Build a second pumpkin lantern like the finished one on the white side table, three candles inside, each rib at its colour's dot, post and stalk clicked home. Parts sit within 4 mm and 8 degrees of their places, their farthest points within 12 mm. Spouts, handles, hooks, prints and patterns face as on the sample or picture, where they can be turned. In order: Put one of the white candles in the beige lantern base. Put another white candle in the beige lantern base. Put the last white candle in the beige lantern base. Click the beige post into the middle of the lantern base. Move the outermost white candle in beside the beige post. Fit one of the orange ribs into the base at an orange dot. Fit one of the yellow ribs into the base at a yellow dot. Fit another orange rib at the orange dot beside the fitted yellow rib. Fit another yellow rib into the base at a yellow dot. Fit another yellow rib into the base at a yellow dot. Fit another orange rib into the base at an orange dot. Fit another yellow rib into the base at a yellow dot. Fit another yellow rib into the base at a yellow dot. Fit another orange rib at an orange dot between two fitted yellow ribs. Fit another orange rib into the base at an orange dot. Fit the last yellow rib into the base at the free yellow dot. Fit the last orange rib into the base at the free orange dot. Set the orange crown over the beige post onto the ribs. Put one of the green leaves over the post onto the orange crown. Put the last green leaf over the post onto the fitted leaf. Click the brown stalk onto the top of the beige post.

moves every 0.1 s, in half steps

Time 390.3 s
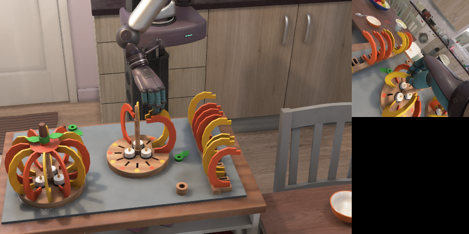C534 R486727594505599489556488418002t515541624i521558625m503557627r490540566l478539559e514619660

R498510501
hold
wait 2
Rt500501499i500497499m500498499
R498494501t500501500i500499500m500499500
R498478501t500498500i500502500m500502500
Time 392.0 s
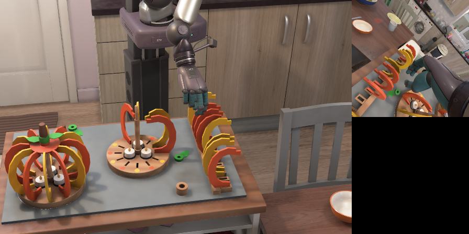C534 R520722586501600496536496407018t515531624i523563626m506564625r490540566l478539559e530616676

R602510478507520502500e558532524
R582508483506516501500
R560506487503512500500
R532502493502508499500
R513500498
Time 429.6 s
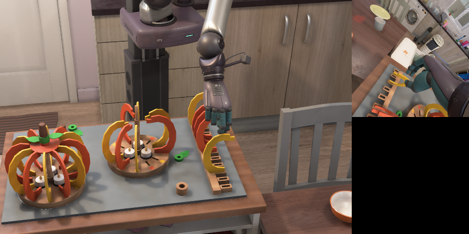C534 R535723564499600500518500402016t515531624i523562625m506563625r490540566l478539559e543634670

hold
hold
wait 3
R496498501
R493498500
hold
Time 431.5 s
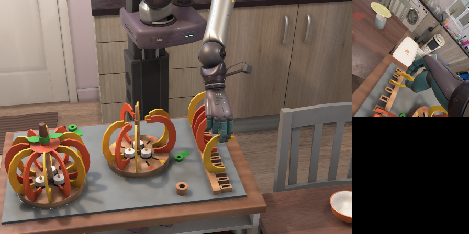C534 R535730564499600499518500402016t515531624i523562625m507563625r490540566l478539559e544638667

hold
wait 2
Rt500503501i499498500m499497500
Rt500504500i498496499
Rt500505500
Rt501507499i499495498m499497500
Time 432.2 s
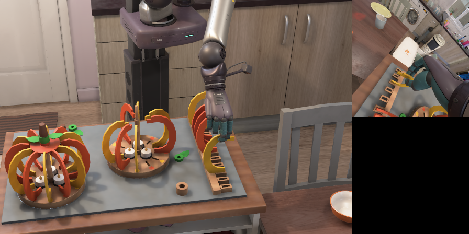C534 R536730564499600499518500402009t515535624i521558624m506560625r490540566l478539559e544638667

Rt501506499
Rt501507499i500497499m499497500
Rt501507499m499497500
Rt501507498
Rt501509497m499497500
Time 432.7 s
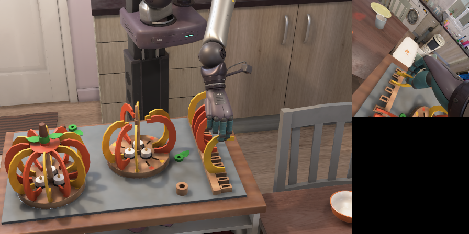C534 R536730564499600499518500402003t515540624i522557624m504558626r490540566l478539559e544638667

Rt501510497i499498500
Rt501510497
Rt501511496m500496499
hold
R497498502499500498500
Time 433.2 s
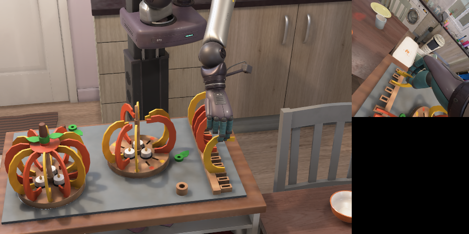C534 R536730564499600499518500402002t515542624i521558625m503558627r490540566l478539559e544638667

R497486502495500496500
R495474504488500497500
R495464504485500496500
R496464505483500498500
R498476504
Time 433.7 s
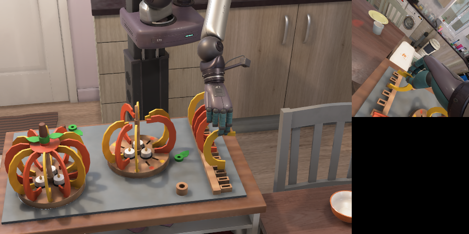C534 R536724564501599490518490402002t516542624i521560625m503557627r490540566l478539559e542632670

hold
hold
hold
R478480507499504498500
R456458515497508500500
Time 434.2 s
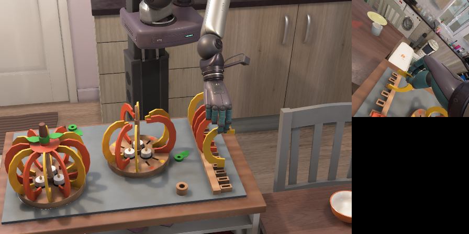C534 R534722564501599489517488402002t516542624i521560625m503557627r490540566l478539559e541630671

R432436526497514500500
R420424533497516500500
R409418536497518500500
R407416536498518501500
R405418537498518501500
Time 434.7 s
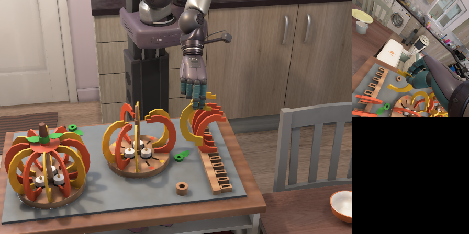C534 R516705571500599486504486401002t516542624i521560625m503557627r490540566l478539559e536619680

R405418537498518501500
R401420538498520501500
R401420538498520501500
R399424539498520501500
R399426539498520501500
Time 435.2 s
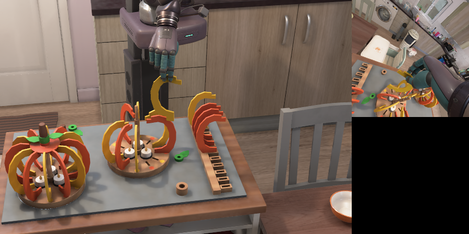C534 R494687580497599485489484402001t516542624i521560625m503557627r490540566l478539559e532611689

R397430540498522501500
R395434540497522502500
R391442542497522502500e482482516
R388452544497522502500
R390478543497522502500
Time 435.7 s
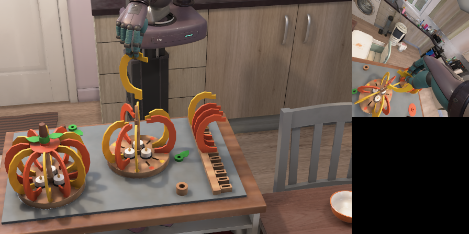C534 R470674589493598483473482405001t516542624i521560625m503557627r490540566l478539559e528607693

R397510540498520501500
R426558528498514501500e461484482
R455594517498508501500e446480475
R480612507e435480471
R492614503
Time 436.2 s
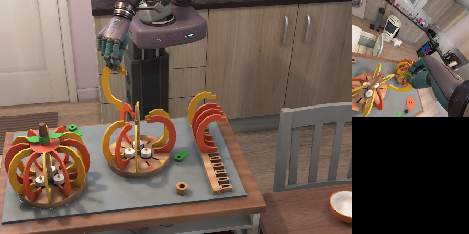C534 R457690593491598482465480408001t516542624i521560625m503557627r490540566l478539559e518603689

R498608504500502500500e466506448
R499602506e515540431
R500598503e557570417
R500596500e574592412
R497592500e569598415
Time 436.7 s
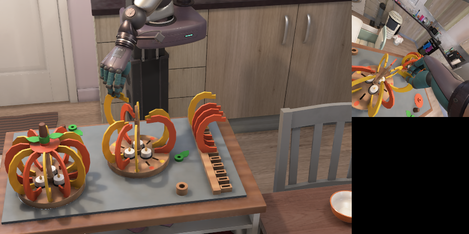C534 R457714593491598483465481408001t516542624i521560625m503557627r490540566l478539559e521612673

R497572502
R497546502
R498522504
R498510501
R498504501
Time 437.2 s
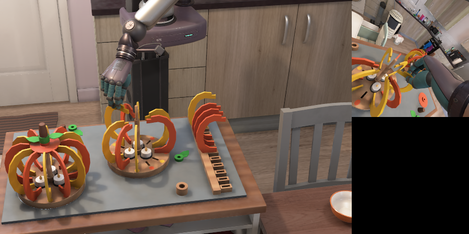C534 R457722593491598483465480408001t516542624i521560625m503557627r490540566l478539559e528624665

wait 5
R500498503
hold
hold
hold
R497504502
R497508502
R497510502
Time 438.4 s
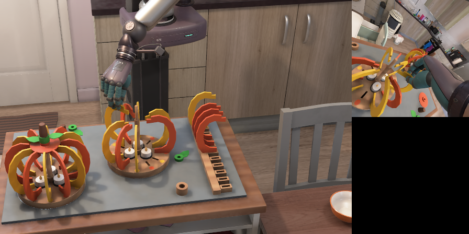C534 R457723593491598483465481409001t516542624i521560625m503557627r490540566l478539559e528624664

R498510501
R498510501
R498508501
R498506501
hold
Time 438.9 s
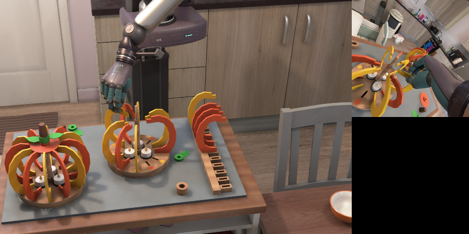C534 R457725593491598483465481408001t516542624i521560625m503557627r490540566l478539559e529627662

hold
hold
R498504501
R498510501
R498514501
R497516502
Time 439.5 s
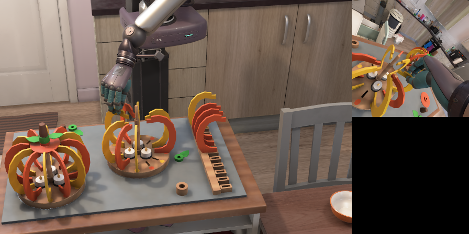C534 R457727593491598483465481408001t516542624i521560625m503557627r490540566l478539559e530628661

hold
R500504503
R500500503
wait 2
Rt500501499i500498499m500498499
R498494501t500499500i500499500m500499500
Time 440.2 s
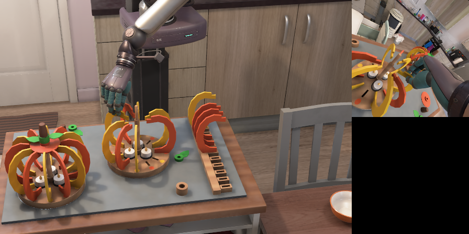C534 R457728593491598483465480409003t516541624i521560625m503557627r490540566l478539559e530630660

R498474501t500498500i500502500m500502500e495478516
R503450500t500497500i500505500m499505500e485452534
R526432501502494499500t500493500i500506500m500507499e477424560
R550426500503488498500t500492500i502504500m502504499e468410577
R579440498506482498500i502499500
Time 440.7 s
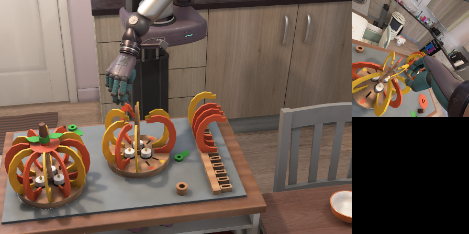C534 R463716593492598484469482407016t516533624i522565625m504563626r490540566l478539559e527618670

R601462494508480497500i502497500m503499499
R614484494508478497500
R618498494508476497500t500499501i501499500e486470541
R618506494508474497500e493482528
R616512495509474498500e496490518
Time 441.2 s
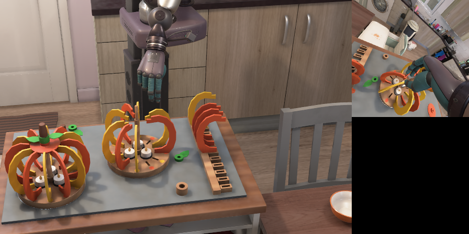C534 R489714592497599489486488402017t515531624i524562625m506562625r490540566l478539559e522607682

R616518495510476497500e502496509
R616522495510476497500
R615524493509476498500
R614526494509476498500
R609526495508478497500
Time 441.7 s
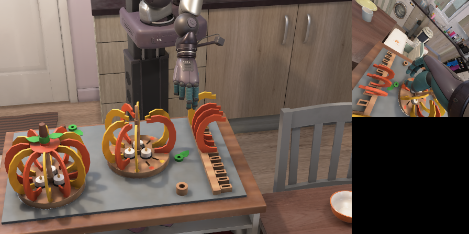C534 R515720590499600496505496400017t515531625i524562625m506562625r490540566l478539559e525609683

R605528496509478498500
R586524498506482498500
R563518497504486499500
R534510499
hold
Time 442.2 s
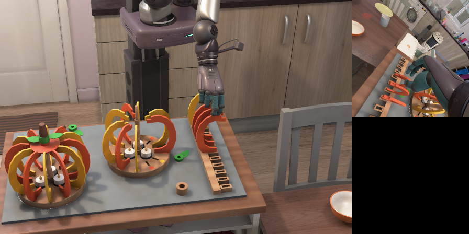C534 R531724590500600500516500401017t515531625i524562625m506562625r490540566l478539559e533615682

R501500502
hold
hold
R496508501500498500500
R496518501500496500500
R496524501500496500500
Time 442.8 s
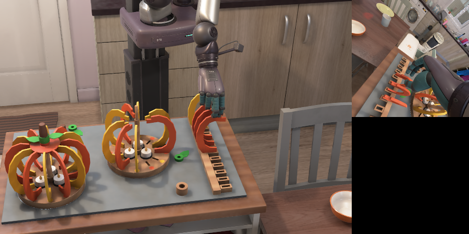C534 R532726590500600500517500401017t515531625i524562625m506562625r490540566l478539559e533615681

R496522501500496500500
R496518501
R498514501
R498508501
hold
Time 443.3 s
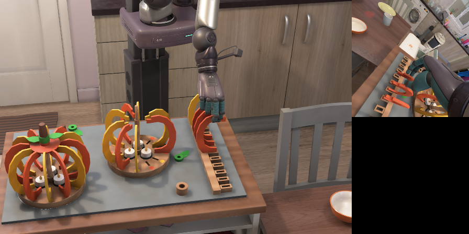C534 R532730590500600500519500402017t515531625i524562625m506562625r490540566l478539559e532616678

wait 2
Rt500505500i498496499m499497500
hold
Rt500506499
Rt501507499i499497499m499497500
Rt501507498i499497499
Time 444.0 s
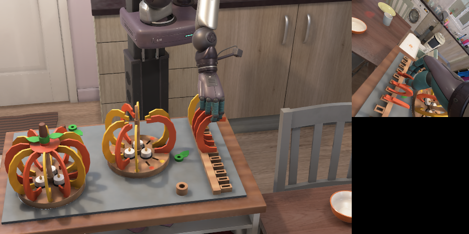C534 R532730590500600500519500402007t516537624i522558624m505559625r490540566l478539559e532616678

Rt501506499i500497499m499497500
Rt500507499i500497500m499497500
hold
Rt500508498
Rt500509497m500497500
Rt499509497
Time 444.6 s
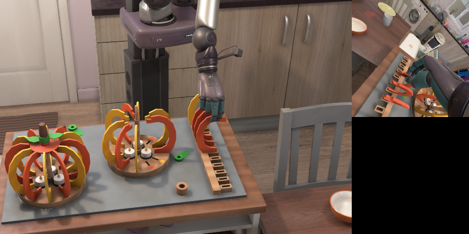C534 R532730590500600500519500402002t515541624i522558625m503558627r490540566l478539559e532616678

Rm501497500
hold
R497498502499500498500
R497488502493500498500
R495476504488500497500
R495466504485500496500
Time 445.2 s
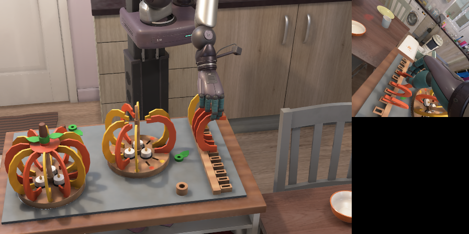C534 R531728590501600495519495402002t515541624i522558625m504558628r490540566l478539559e531614679

R498466504485500496500
R500474503489500498500
hold
hold
hold
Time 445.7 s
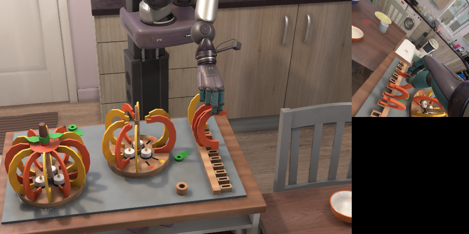C534 R532724590502599489518489402002t515542624i522558625m504558628r490540566l478539559e533614684

hold
hold
Re484492492
Re468484487
Re460480483
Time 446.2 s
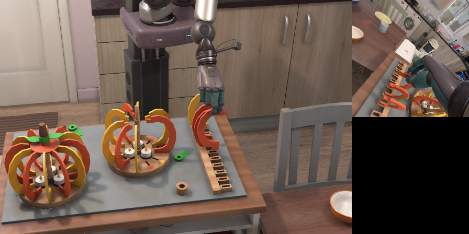C534 R532724590502599489518489402002t515542624i522558625m504558628r490540566l478539559e531613683

R496496501e456480485
R494474502500502500500e438466494
R492446503500508500500
R482416503500518500500
R474400505500530500500
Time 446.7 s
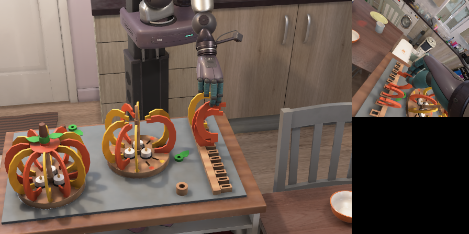C534 R530714590501599489511489401002t515542624i522559625m504558628r490540566l478539559e514604683

R465402507500540500500
R464418509500544500500
R466436511501544502500
R466446508501544502500
R465452507501544502500
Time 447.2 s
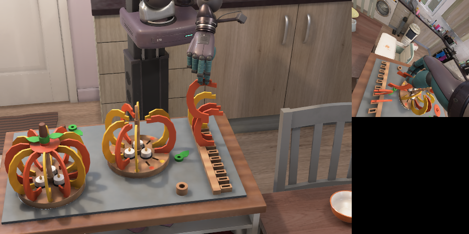C534 R522697591497599490478489403002t515542624i522559625m504558628r490540566l478539559e501597690

R462456506498544501500
R463460508498544501500
R463464508498544501500
R463468508501546502500
R462470506501546502500
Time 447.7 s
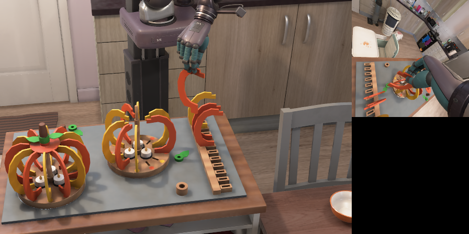C534 R514689593493599491446488417002t515542624i522559625m504558628r490540566l478539559e502596693

R462474506501544502500
R463476508501544502500
R463478508501544502500
R462480506500544500500
R462482506500544500500
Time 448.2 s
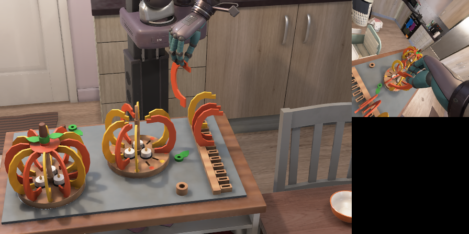C534 R506684594490599495421488440002t515542624i522559625m504558628r490540566l478539559e504597691

R462484506501544502500
R462486506501546502500
R464488505501546502500
R463490508500544500500
R462494506500544500500
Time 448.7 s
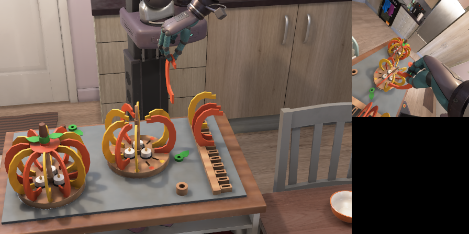C534 R498681595488599499405488471002t515542624i522559625m504558628r490540566l478539559e507600686

R460498507502544499500
R462500506503544500500
R462502506501544502500
R462506506501544502500
R460512507500546500500
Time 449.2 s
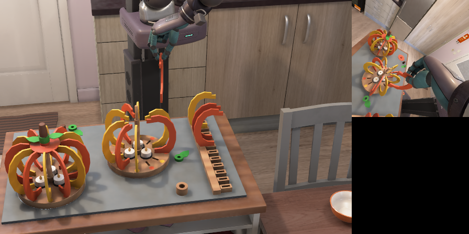C534 R490682597488599504401488506002t515542624i522559625m504558628r490540566l478539559e510604679

R460518507502546499500
R462526506502544499500
R462538506502544499500
R465564507500540500500
R470588507501536502500
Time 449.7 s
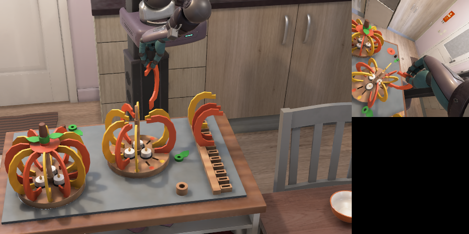C534 R482691598491599508409488539002t515542624i522559625m504558628r490540566l478539559e511610669

R479610506500524500500
R488620504
R494620502
R497610502
R500580503500500500500
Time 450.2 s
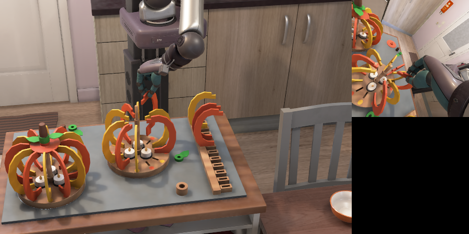C534 R480717598491599510412488546002t515542624i522559625m504558628r490540566l478539559e514621658

R500550503
R500524503
R498510501
R498504501
R498500501
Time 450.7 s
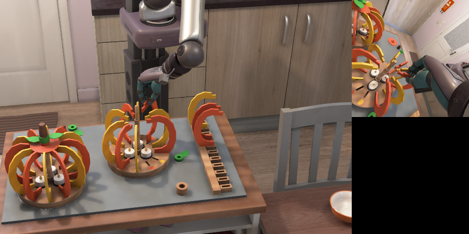C534 R480722598491599509412488546002t515542624i522559625m504558628r490540566l478539559e515624656

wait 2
R497498502
R495500504
R494502502
hold
R498506501
R498508501
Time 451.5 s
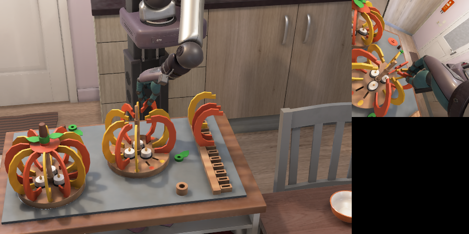C534 R479723598491599509412488546002t515542624i522559625m504558628r490540566l478539559e515624655

R500510503
R498508501
R498506501
R498502501
hold
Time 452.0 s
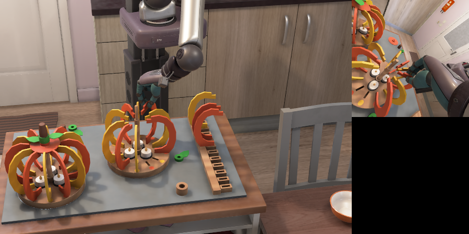C534 R480725598491599509412488546002t515542624i522559625m504558628r490540566l478539559e515625655

hold
R500506503
R498512501
R498516501
R498516501
hold
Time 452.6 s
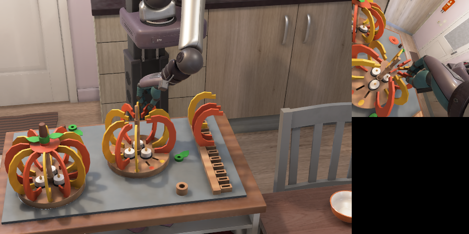C534 R480728598491599509412488546002t515542624i522559625m504558628r490540566l478539559e516626654

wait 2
Rt499502499i500497499m500497499
R498494501t500501500i500499500m500499500
R498474501t500499500i500501500m500501500
R502454503500502500500t500498500i500504500m500504500e490478513
R519446506499512498500t500496500i500506500m499506500
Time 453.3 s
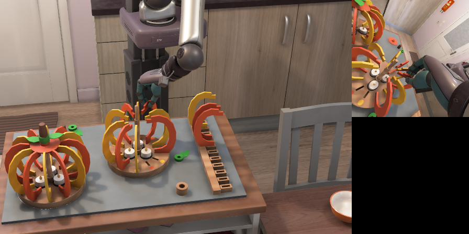C534 R480723598491599510412488546007t515539624i522561625m504561628r490540566l478539559e515625655

R539450508498524497500t500491500i501507500m501505499
R557466509496532498500t500493500i501502500m502502498
R568482511496538498500i501498500m502499498
R572496513495540496500i501497500
R571502514495540496500t500499500
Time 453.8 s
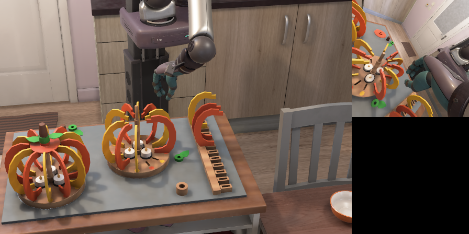C534 R494718600495600508428491568016t515532624i523563625m506563626r490540566l478539559e516624656

R571504514495540496500
R572508516495540496500
R574510515495542496500m501500500
R572514513495542496500
R572514513496542498500
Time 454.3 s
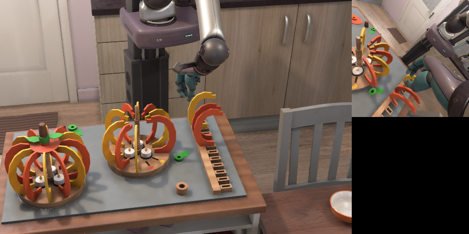C534 R511720603499600504453496588017t515531624i523563625m507563626r490540566l478539559e520628655

R571516514494540499500
R571516514494538499500e524518502
R565516513494536499500e555530513
R554514512496532498500e573542520
R542512509497524500500e572544523
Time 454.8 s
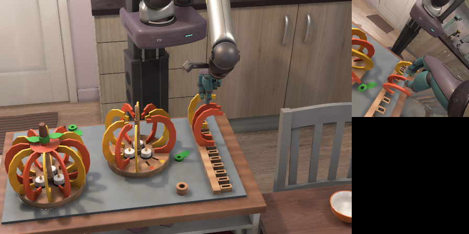C534 R526724606500600501480499598017t515531624i523563625m507563626r490540566l478539559e529633657

R524506505497514500500e546532515
hold
R498498501
hold
hold
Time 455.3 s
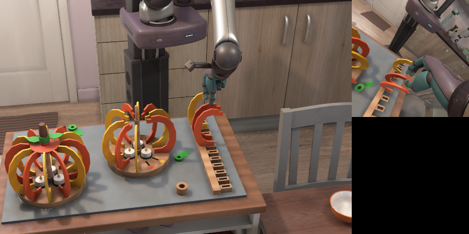C534 R529724606500600500484500599017t515531624i523563625m507563626r490540566l478539559e535637659

R497510502
R497518502
R496524501
R496524501
R496520501500500497500
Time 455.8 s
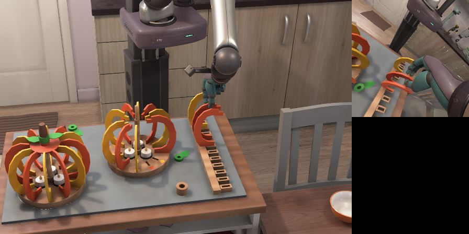C534 R528729606500600500484500599017t515531624i523563625m507563626r490540566l478539559e535639658

R497514502
R497508502
hold
hold
hold
Rt500504500i498498500m499497500
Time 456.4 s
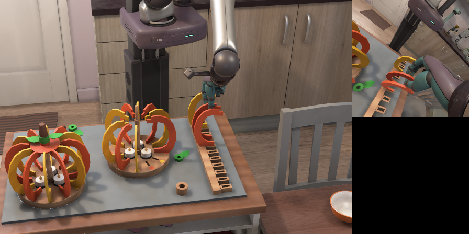C534 R528730606501600500484500599017t515531624i523563625m507563626r490540566l478539559e535640657

Rt500505500i498496499
Rt500505500
Rt501506499i499496499m499497500
Rt501507499i500496499
Rt501506499m499497500
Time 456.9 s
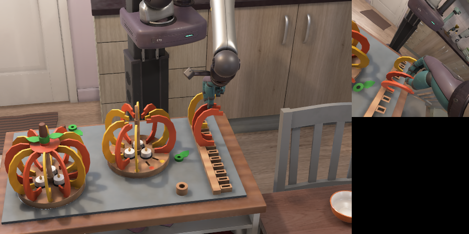C534 R528730606501600500484500599004t516539624i521557624m505558626r490540566l478539559e535640657

Rt501506499i500496499m499497500
Rt500508498
Rt500510497m499497500
Rt500510497m499496499
Rt500510496
